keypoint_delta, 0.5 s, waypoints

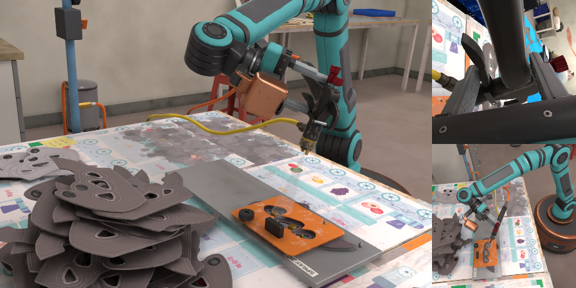R 199 216 847, 93 33 -16, 30 -94 -18, 60. Base. Camera 464, 1 36 93, 100 -4 0

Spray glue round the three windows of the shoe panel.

R487499508504491498498509502 B500500500
